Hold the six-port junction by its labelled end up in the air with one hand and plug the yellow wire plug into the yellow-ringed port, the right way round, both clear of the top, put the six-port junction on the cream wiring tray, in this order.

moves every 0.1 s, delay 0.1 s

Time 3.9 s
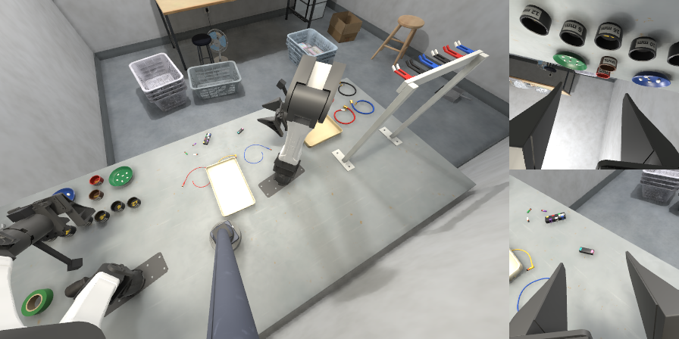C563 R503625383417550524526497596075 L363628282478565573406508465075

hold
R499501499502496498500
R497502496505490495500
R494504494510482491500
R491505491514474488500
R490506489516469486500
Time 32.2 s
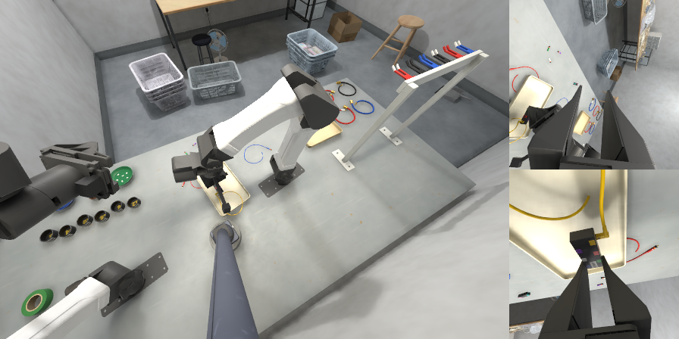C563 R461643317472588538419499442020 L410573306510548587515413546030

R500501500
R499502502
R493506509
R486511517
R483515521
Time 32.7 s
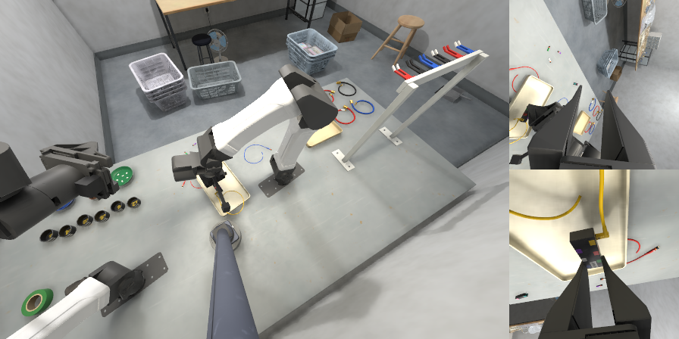C563 R458645320472588539419500442020 L410573306510548587515413546030

R485517518
R490516512
R495514507
R498511503
R500509501
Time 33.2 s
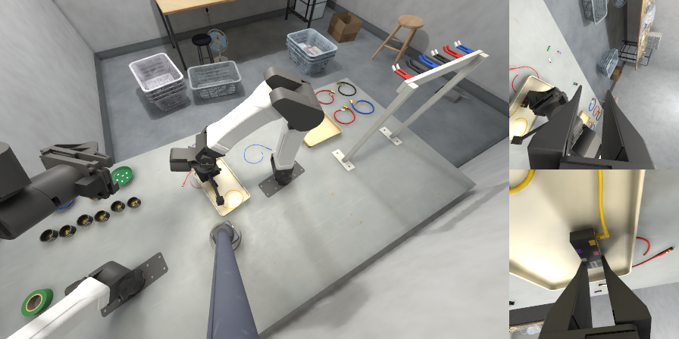C563 R453651326472588539419499441020 L410573306510548587515413546030

hold
hold
hold
hold
hold
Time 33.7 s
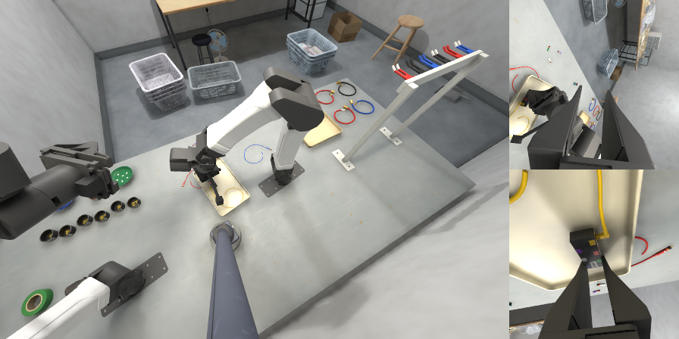C563 R453651326470587539419499441020 L410573306510548587515413546030

hold
R503507500500500498516
R503505500
hold
R506504502
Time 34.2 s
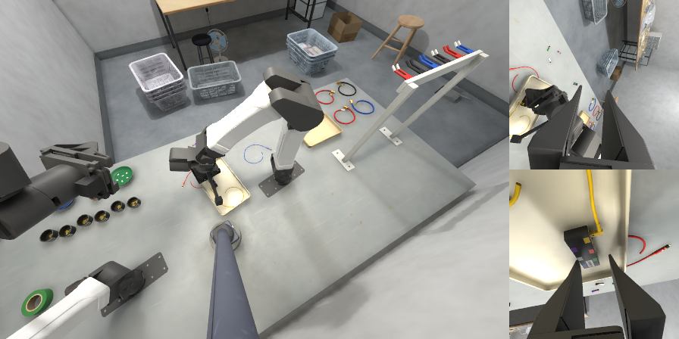C563 R452651326470587539419498441036 L410573306510548587515413546030

R505496501
R505486501
R501472503
R497460505
R493451508
R493448512
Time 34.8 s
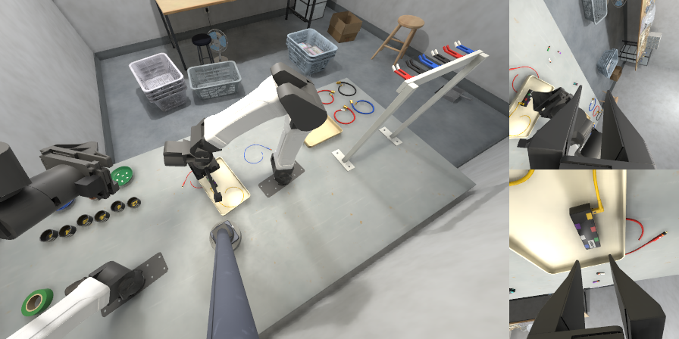C563 R452640327472588539419500442036 L410573306510548587515413546030

R493453513
R494464511
R497479506
R498491503
R500498501
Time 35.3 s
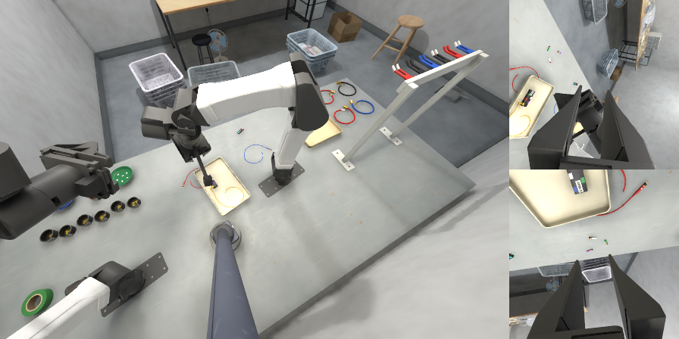C563 R449622332472588539419500442036 L410573306510548587515413546030

hold
hold
hold
hold
hold
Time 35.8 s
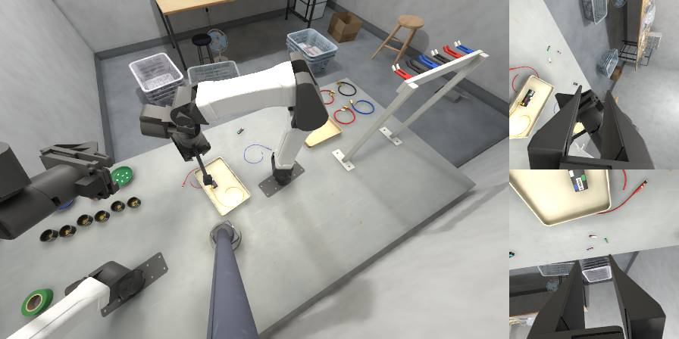C563 R449622332472588539419500442036 L410573306510548587515413546030

hold
hold
hold
hold
hold
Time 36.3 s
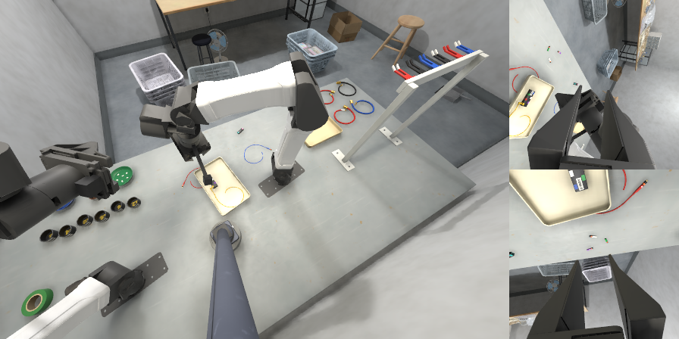C563 R449622332472588539419500442036 L410573306510548587515413546030

done
